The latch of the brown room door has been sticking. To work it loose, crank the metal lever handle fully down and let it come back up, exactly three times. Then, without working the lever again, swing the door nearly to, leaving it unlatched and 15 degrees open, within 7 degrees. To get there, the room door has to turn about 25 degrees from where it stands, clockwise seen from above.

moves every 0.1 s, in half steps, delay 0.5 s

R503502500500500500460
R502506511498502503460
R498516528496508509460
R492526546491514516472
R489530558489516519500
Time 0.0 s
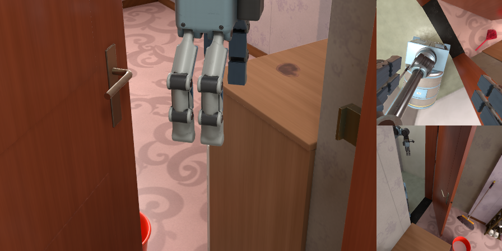C530 R507571386500600501525499597120

R486534566490518522500
R485538570490518522500
R486540576488520524500
R483544583486524527500
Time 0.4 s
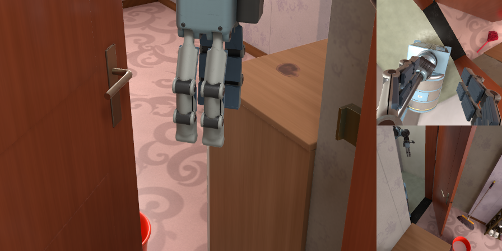C530 R506573390496600498529503596073

R482546588485526529500
R479550593485526531500
R479550593485526531500
R480550591484526530500
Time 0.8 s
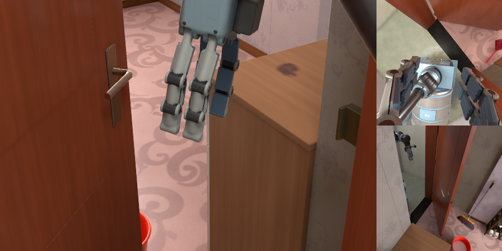C530 R502580404479597491539517591072

R481548594484526530500
R481548594485526531500
R479548593485526531500
R479550593484526530500
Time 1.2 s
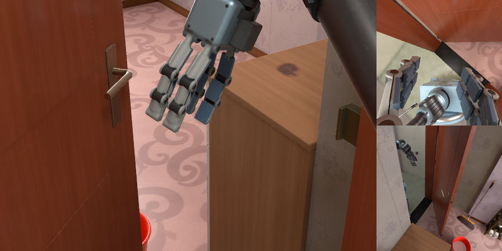C530 R498590422456589486549537579072

R479550593484526530500
R479548593484528530500
R479548593484528530500
R479548593484526530500
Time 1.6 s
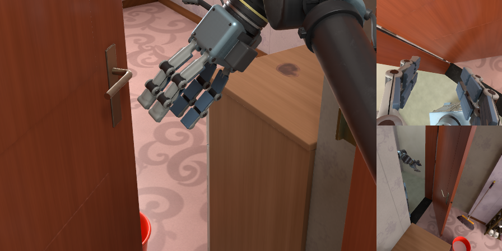C530 R493600442435575486551557564072

R479548593484526530500
R478548594484528530500
R478548594484528530500
R478548594484526530500
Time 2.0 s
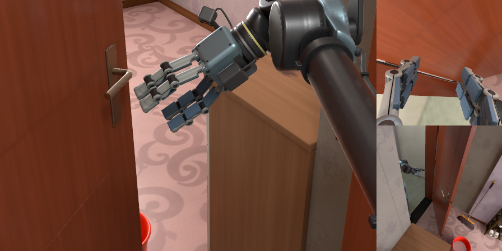C530 R488610462418557492547575546072

R479546593484526530500
R476548593484528530500
R476548593484528530500
R480544588483526527500
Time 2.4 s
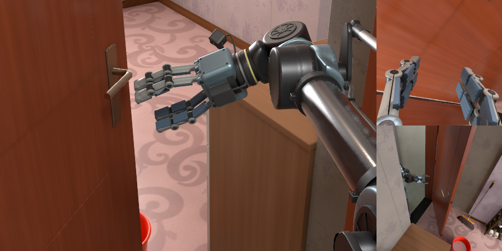C530 R484620482407536503536589529072

R484540579486522524500
R486532561489518519500
R488524545492514514500
R493512524494508508500
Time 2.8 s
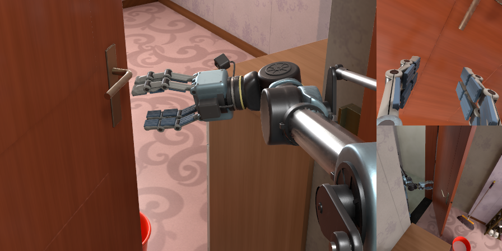C530 R479630502403516518518598512072

hold
hold
hold
R488500521500500500478
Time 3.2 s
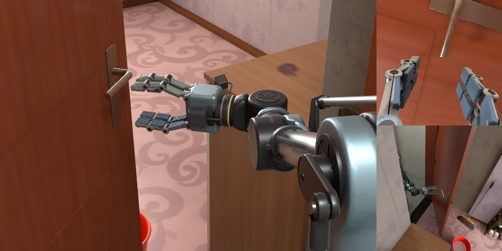C530 R476637517405501531502600502073

R473500542
R456502559
R443500560500502500500
R439500552
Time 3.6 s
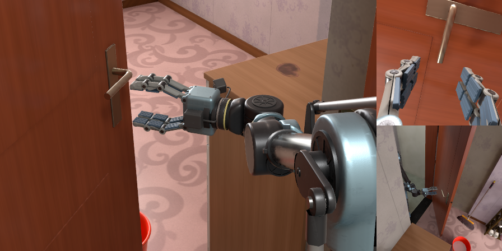C530 R475638519406500533500600500072

R445498537
R460500523
R471502514
R487500505
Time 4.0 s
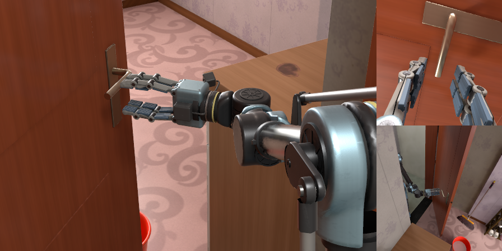C530 R468638528405500533500600500051

hold
hold
hold
hold
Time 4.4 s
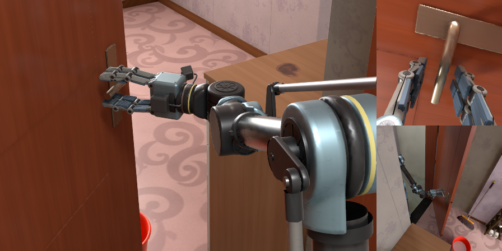C530 R457638536406500533500600500051

hold
R506502499
hold
hold
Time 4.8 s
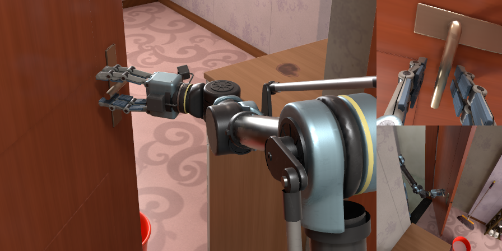C530 R456638536406500533500600500050

hold
R502500501500500500460
R502500501500500500460
R503500500500500500460
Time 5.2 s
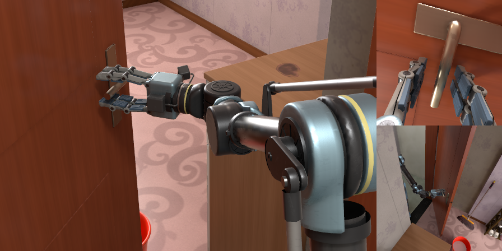C530 R456638536406500534500600500050

R503500500500500500462
hold
R503498500
hold
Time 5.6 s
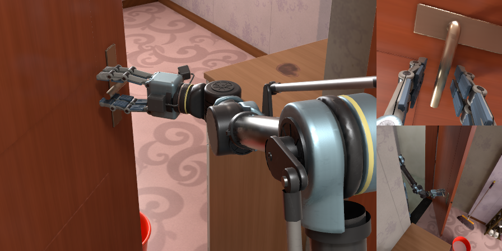C530 R456638536406500534500600500046

hold
hold
R503506500512498496500
R503514500523498492500
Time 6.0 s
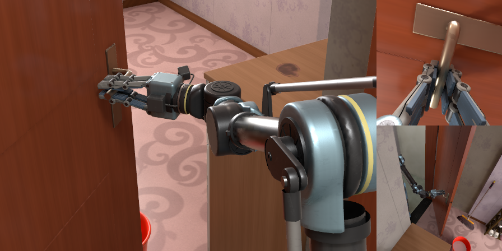C530 R456638536406500534500600500013

R504528505539498486500
R504540508550500481500
R507546515555500480500
R509546519553500481500
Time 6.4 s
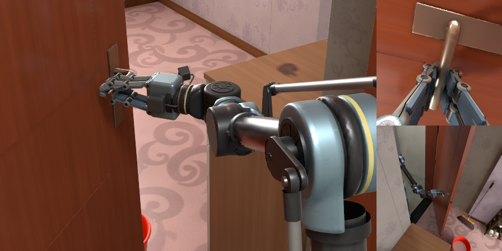C530 R456638536406500534500600500011

R509538519540500484500
R509530519527500490500
R507522515512500494500
hold
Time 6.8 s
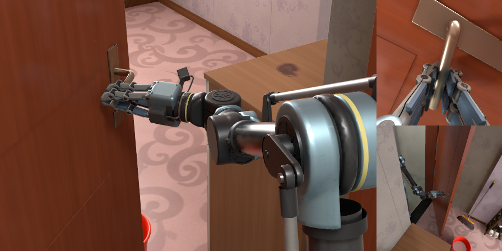C530 R456644537406499534510595529011

hold
R505514506
hold
R505508503492500501500
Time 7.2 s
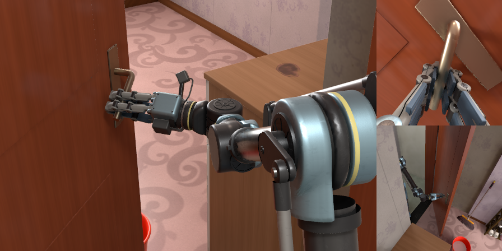C530 R457650539406499533518582554011

R502498497478500507500
R501484491462500512500
R499472487450500516500
R499464487446500518500
